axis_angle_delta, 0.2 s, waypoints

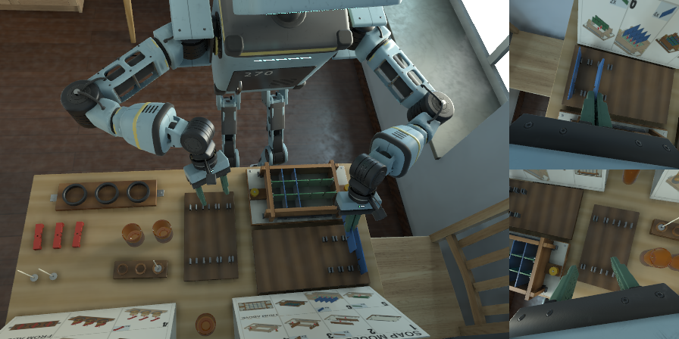R 462 -235 961, 40 15 -91, 35 -94 0, 60. L 603 141 933, 42 -4 -91, -9 -100 0, 2. Base. Camera 861 -299 1914, -43 18 -88, 18 98 11

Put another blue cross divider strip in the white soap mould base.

right position: 0.0 0.0 0.0
left position: -4.8 -1.8 0.1; rotation: 0.13 0.99 -0.06 0.3; gripper: 0.0
base: 0.0 0.0 0.0
